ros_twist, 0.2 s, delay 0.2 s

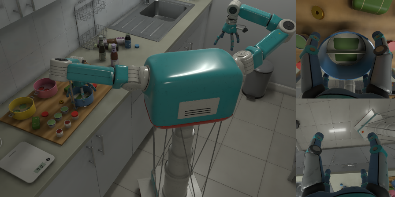R 361 -344 300, 0 -1 -100, 0 100 -1, 126, tips 0 -73 123, 72 0 123, 0 72 123, -72 0 123. L 321 533 71, 1 1 -100, 99 16 1, 126, tips 0 81 118, 79 0 120, 0 -79 120, -81 0 119. Base. Camera -1024 445 1167, 74 -17 -66, -21 -98 2

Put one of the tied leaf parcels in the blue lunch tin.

right_twist: {linear: {x: 0.000, y: 0.000, z: 0.000}, angular: {x: 0.00, y: 0.00, z: 0.00}}
right_gripper: {position: 0.126}
right_thumb: {thumb_x: 0.000, thumb_y: 0.000, thumb_z: 0.000}
right_index: {index_x: 0.000, index_y: 0.000, index_z: 0.000}
right_middle: {middle_x: 0.000, middle_y: 0.000, middle_z: 0.000}
right_ring: {ring_x: 0.000, ring_y: 0.000, ring_z: 0.000}
left_twist: {linear: {x: 0.003, y: 0.000, z: 0.023}, angular: {x: 0.00, y: 0.00, z: 0.00}}
left_gripper: {position: 0.126}
left_thumb: {thumb_x: 0.000, thumb_y: 0.000, thumb_z: 0.000}
left_index: {index_x: 0.000, index_y: 0.000, index_z: 0.000}
left_middle: {middle_x: 0.000, middle_y: 0.000, middle_z: 0.000}
left_ring: {ring_x: 0.000, ring_y: 0.000, ring_z: 0.000}
cmd_vel: {linear: {x: 0.000, y: 0.000}, angular: {z: 0.00}}
